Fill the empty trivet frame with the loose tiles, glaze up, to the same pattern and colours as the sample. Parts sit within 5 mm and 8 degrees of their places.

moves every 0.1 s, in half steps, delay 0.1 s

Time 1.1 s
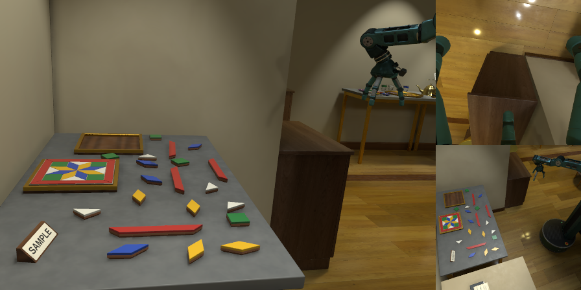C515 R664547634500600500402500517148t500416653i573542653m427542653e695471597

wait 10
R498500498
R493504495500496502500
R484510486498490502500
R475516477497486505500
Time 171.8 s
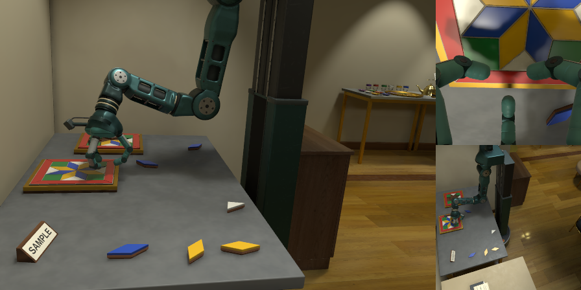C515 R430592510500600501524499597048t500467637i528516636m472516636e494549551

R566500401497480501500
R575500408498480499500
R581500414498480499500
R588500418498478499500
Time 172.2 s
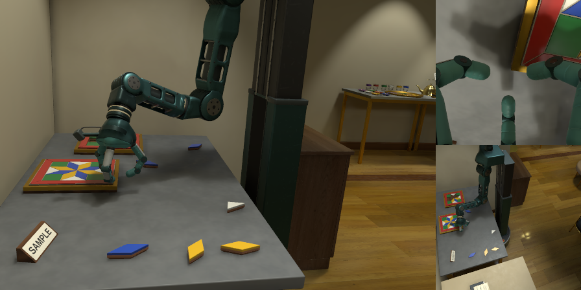C515 R445592489500600500509500600048t500467637i528516636m472516636e496549549

R594500426498480499500
R600498435499480497500
R601498439499480497500
R586500426498482499500
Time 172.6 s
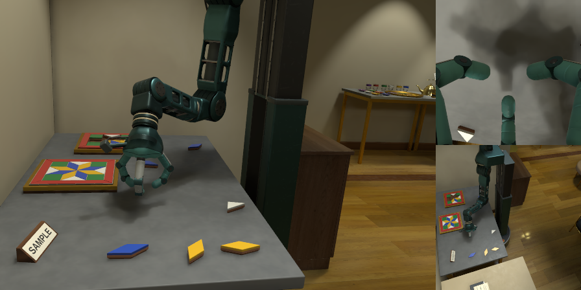C515 R469592472500600500491500600048t500467637i528516636m472516636e498549546

R570500409498484499500
R561500397499486497500
R556500394501488498500
R555504391500488500500
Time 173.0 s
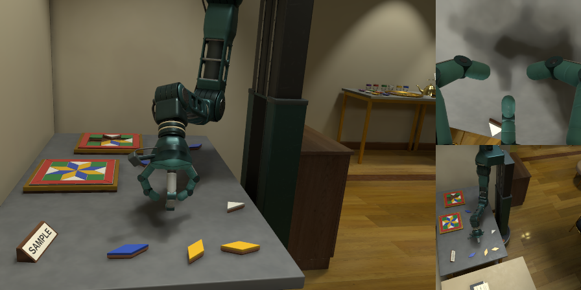C515 R482593453500600501481499598048t500467637i528516636m472516636e497545530

R553510395498490499500
R548518406498492499500
R540522418498494499500
R528518442496496499500
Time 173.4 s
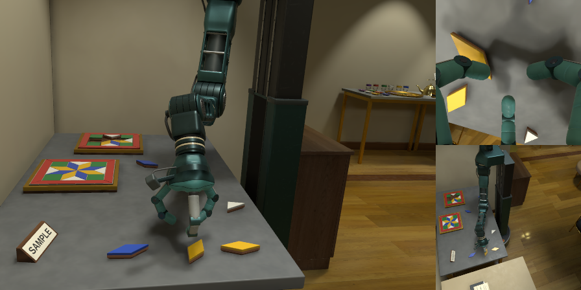C515 R494596431500600501474499597048t500467637i528516636m472516636e498537511

R515514465
R504508487
R501502498
R499500502500500500500
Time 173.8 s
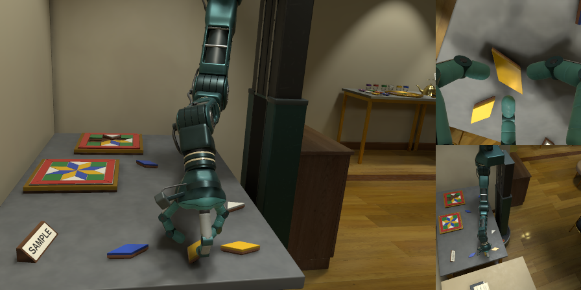C515 R497598424500600500473500596048t500467637i528516636m472516636e499534507

hold
R498502499t500503500i497498500m502499500
R498510499t500508500i492496500m507496500
R500518500t500501500i499499500m501499500
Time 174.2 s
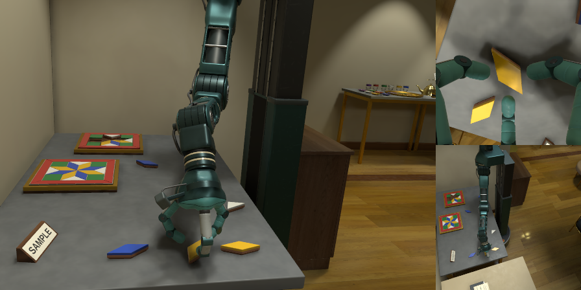C515 R497599424500600500473500596042t500471637i525515637m474515636e499534507

R500516500t500503498i495497498m505497498
Rt500504500i497498500m503498500
R500504500i496498500m504498500
Ri497498501m498501501
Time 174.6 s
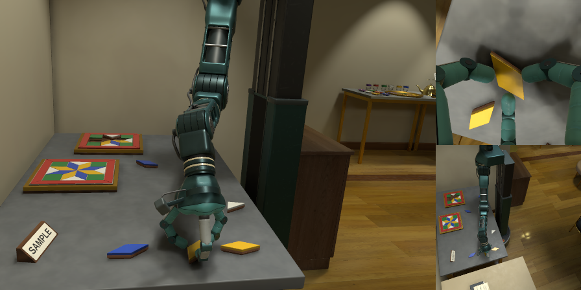C515 R497601424500600500473500596033t500475635i522513636m478513636e499534506

Rt500502501i501500500
Rt500497501i499499499m502499499
Rt500500499i495497497m506496497
Ri494497497m507496497
hold
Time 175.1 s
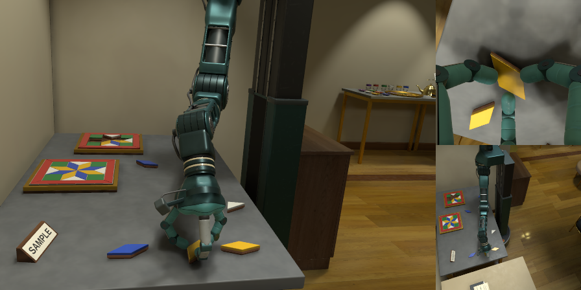C515 R497601424500600500473500596032t500477634i521512636m478513636e499534506

Rt500499501i497498499m504498499
Rt500495502i502501500m498501500
Rt500492503i505503501m495503501
Ri506504501m494503501
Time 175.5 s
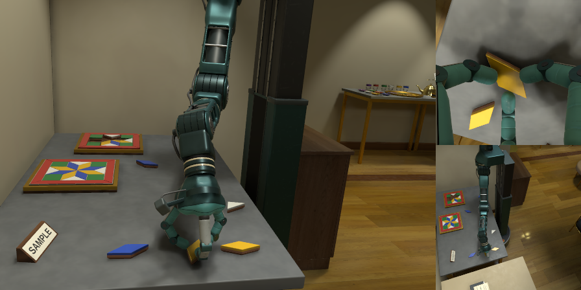C515 R497601424500600500473500596037t500474635i523513636m476514636e499534506

Rt500493502
Rt500494503i502501500m498501500
Rt500494503
hold
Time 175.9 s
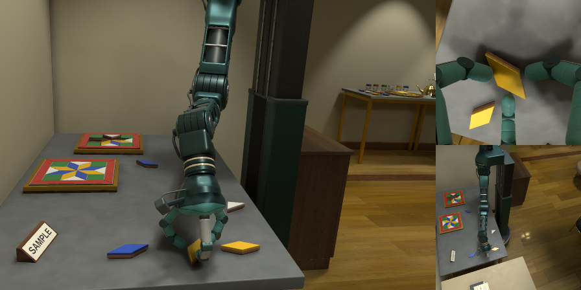C515 R497601424500600499473501596044t500469636i526515637m474515637e499534506

hold
hold
R497506501
Rt500499502
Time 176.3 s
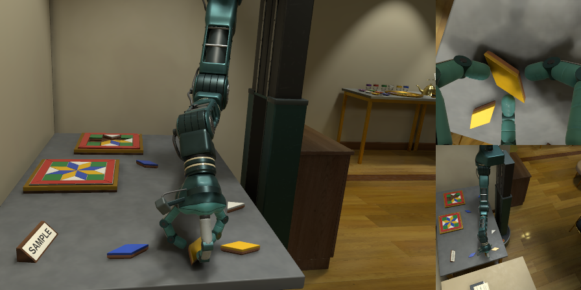C515 R497601424500600500473500596046t500467637i526515637m474515637e499534506

R497506501t500500502
Rt500501501
Rt500502499
Rt500501499i499500500m501499500
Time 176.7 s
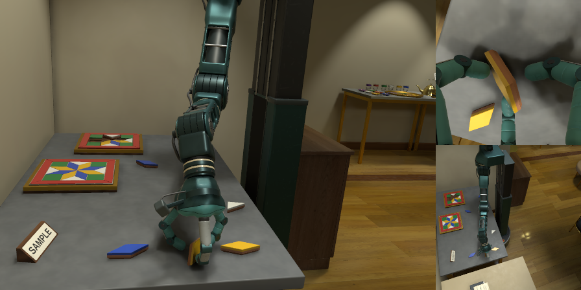C515 R497602424500600500473500596046t500467638i526515637m474515637e499534506

Rt500502499i498499499m502499499
Rt500500501i500500501m500500501
Rt500497505i504502505m496502505
Rt500494506i507504508m493504508
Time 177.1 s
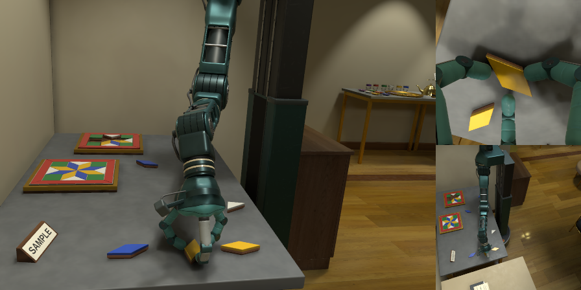C515 R497602424500600500473500596049t500466641i528516640m472516640e499534506

Ri506504506m494504506
Rt500496503
Rt500499501
Rt500499501
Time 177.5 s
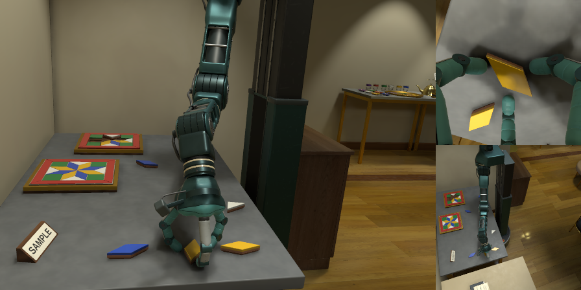C515 R497601424500600500473500596059t500462644i533519644m467519644e499534506

Rt500498501
Rt500499499
Rt500499499
hold
R500498500t500500501
R500496500
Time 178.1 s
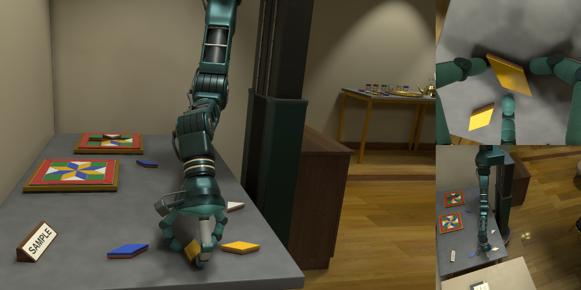C515 R497601424500600500473500596059t500461644i533519644m467519644e499534506

R500496500
R500496500
hold
hold
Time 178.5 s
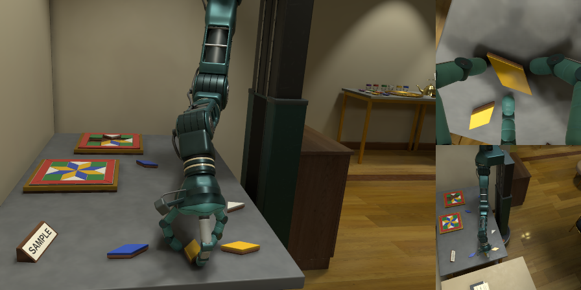C515 R497601424500600500473500596059t500462645i533519644m467519644e499534506

hold
R497498501500486500500t500504495i496498493m504498493
R494498500500472500500t500506492
R494500500500470500500i496498494m504498494
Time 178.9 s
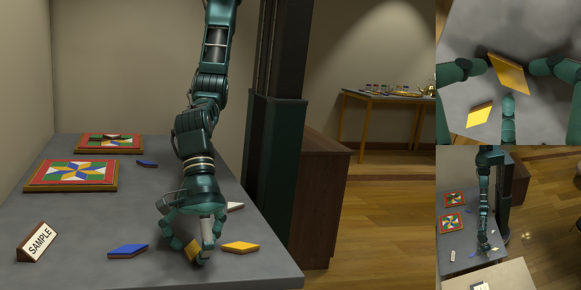C515 R496600424500600500463500593051t500466640i529517639m471517639e498533506

R496504501500474500500
R497504501500484500500m501499499
R500504500t500501500
Rt500499504i497498499m503498499
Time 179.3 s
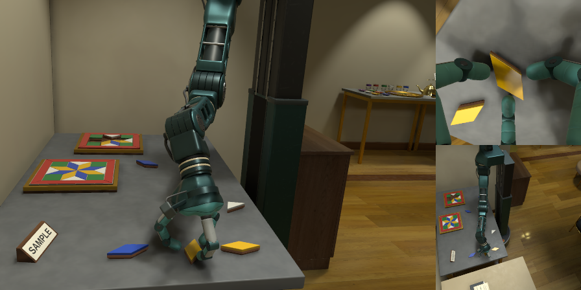C515 R496601424500600500452500588048t500468637i528516637m472516637e496532504

Rt500499502i499500500m501500500
Rt500501499i499499499m501499499
Rt500502497i501501500m499501500
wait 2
Rt500504500i495497501m505497501
Rt500510500i491495501m508495501
